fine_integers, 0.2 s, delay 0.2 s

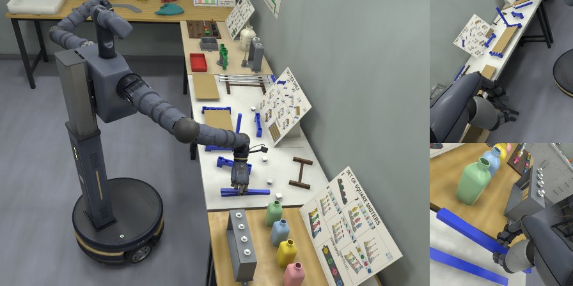R 296 -674 74, 1 3 -100, -60 -80 -3, 10, tips 15 35 124, 23 60 125, 6 60 125, -10 42 56, -21 41 51. L 330 470 338, 1 0 -100, -42 91 0, 15, tips 15 -32 125, 24 -62 125, 6 -62 125, -10 -40 66, -21 -40 59. Base. Camera -547 -1384 1222, 53 57 -63, 77 -63 8
29598,-67397,7388,-29495,9769,-2,1019,1469,3487,12390,2329,6007,12538,576,6006,12509,-1024,4163,5634,-2150,4140,5147,33049,47001,33777,-6791,30587,20,1529,1455,-3176,12461,2414,-6207,12546,619,-6203,12492,-1022,-4039,6588,-2127,-3961,5910,0,0,0

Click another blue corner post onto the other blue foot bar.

31720,-65968,11849,-26735,11375,-239,0,1774,6055,11280,2114,4590,12019,551,4735,11952,-1033,4266,5569,-2104,4141,5150,33029,47028,33768,-6791,30584,16,1482,1459,-3183,12462,2415,-6222,12550,643,-6134,12496,-1031,-3989,6560,-2177,-3969,5863,-4,0,-4
